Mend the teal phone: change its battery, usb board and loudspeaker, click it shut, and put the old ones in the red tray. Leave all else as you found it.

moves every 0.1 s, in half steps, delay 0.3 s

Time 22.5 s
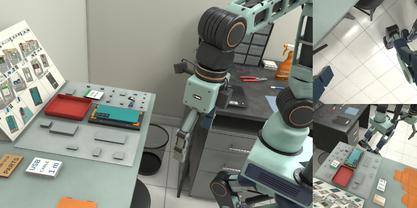C533 R533605373500600500555500584138e603516423

hold
B505500503
B518500510
B534501519
B545502526
B548502527
B542501524
B527500516
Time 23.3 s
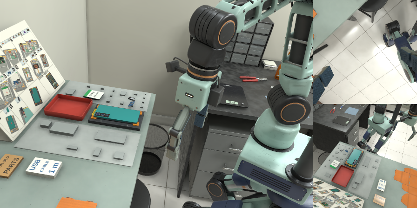C533 R525605374500600500550500586138e593516428

B510500506
hold
hold
hold
hold
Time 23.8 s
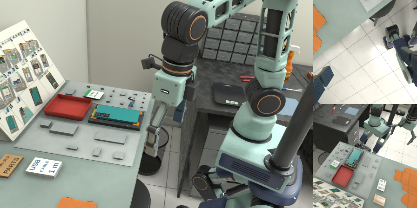C533 R517605376500600500546500589138e581516432

hold
hold
Re495500507
Re489502512
Re485504517
Re484504518
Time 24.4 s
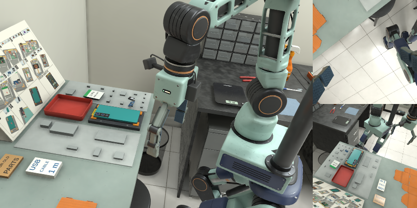C533 R517605376500600500546500589138e581516433

Re481504521
Re478506520
Re475508523
Re473508527
R497500512500498500500
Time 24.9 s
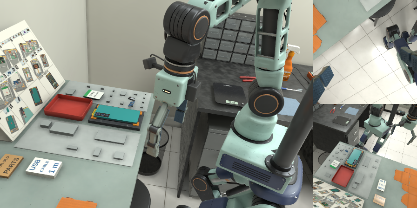C533 R517605376500600500546500589138e577517438

R493502526501496502500
R486502547501492502500e523494513
R481500566500490503500e534492517
R475502584501488504500e539492517
R472502594501486504500
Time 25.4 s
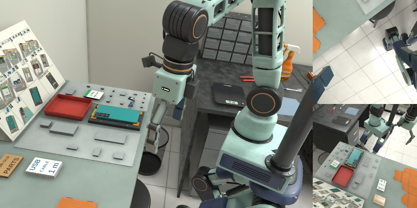C533 R516605380499600501544500590138e575518442

R469504596502484503500
R472504596504484505500e532494505
R472504596504484505500
R472504599502486506500
R470506598501486504500e511504533
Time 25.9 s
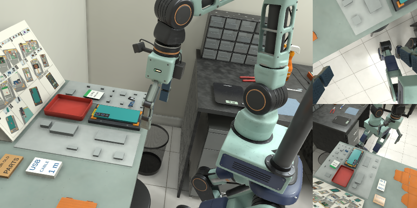C533 R509606403496600500532501595138e585516445

R472506596501486504500
R471508595504486505500
R472508596504486505500
R472510594502486506500
R473514591502486506500
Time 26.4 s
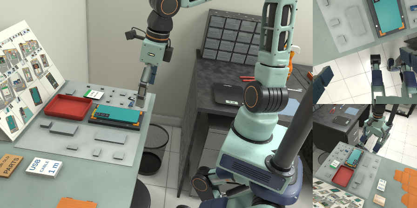C533 R501607432491600500516501599138e589517457

R474518580501488504500
R479520563502490503500
R487518541502494503500
R493516523
R499512511
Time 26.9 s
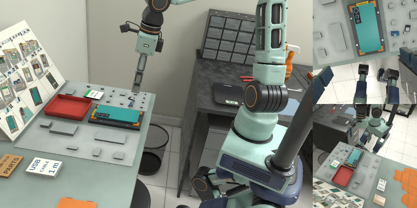C533 R494612455487599500503501600138e587521470

hold
R500500500
hold
R499500498500500500460
R492508499500500503460
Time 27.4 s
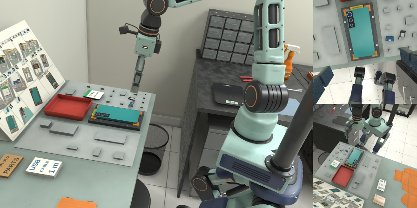C533 R493614458486599500502500600138e587522472

R482520499501502507460e493504508
R469538499501506514460e486506508
R456556499502508519500
R450572499501508520500
R452580497501508520500
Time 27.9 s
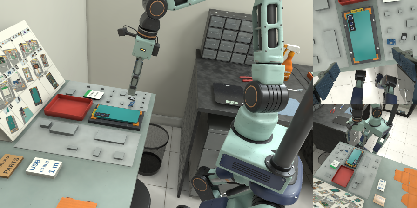C533 R489619458481598501505500600100e585523473

R463576499501508517500
R476568499502506512500
R490550500501502507500
R497532500
R500516500
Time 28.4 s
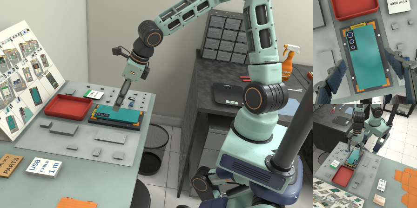C533 R479637458468595504511500599088e576525473

R500506500
hold
hold
R500508500
R502514499
R500516497e492506509
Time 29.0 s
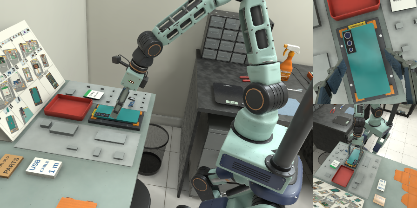C533 R478643458466594504511500599088e572527473

R500512500e493506508
hold
R500502500
hold
R500502500500500500477
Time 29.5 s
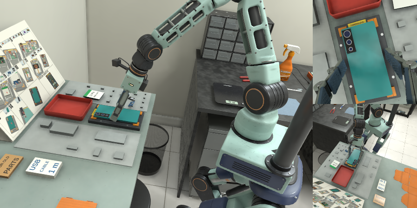C533 R478646458466594504511500599088e570528474

hold
hold
hold
hold
hold
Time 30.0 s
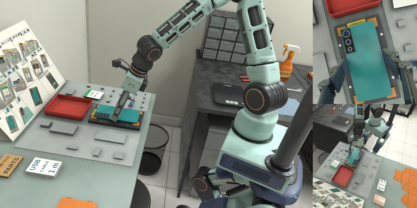C533 R478647457466594504511500599077e570528474

R500498500
R500496500
R500490500
R500484500
R501484502
R500486500
R500486500
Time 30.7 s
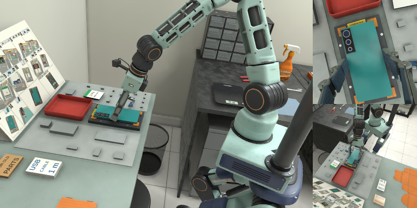C533 R478646457466594504511500599077e570528474

hold
hold
hold
hold
R500492490
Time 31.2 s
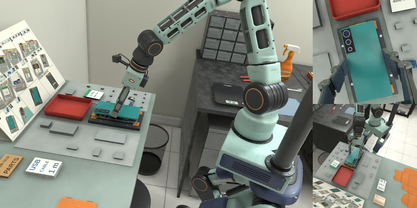C533 R478642458466594504511500599077e572527473

R500486477
R498484453
R496490431
R497500416
R496512411e466502471
R496524418
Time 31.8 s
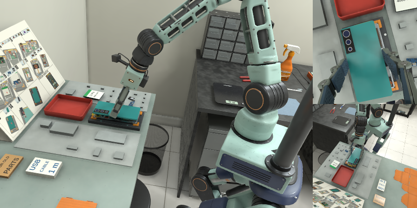C533 R478640453466594504512500599077e572525471

R498532433
R499534460
R499532480
R499524493
R500514497
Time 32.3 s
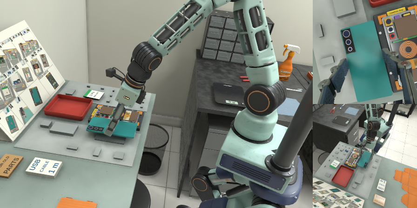C533 R477645430466594505511499599077e561527461

R500508500
R500504500498500501510
R500502500498500501508
R500500500500500500500
hold
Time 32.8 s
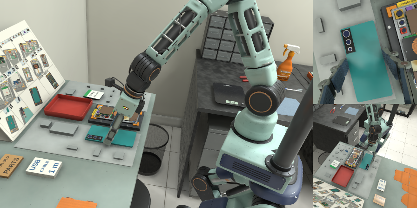C533 R477650428466594504511500599077e559528460

hold
hold
R500490500
R500478503500500500491
R502470512
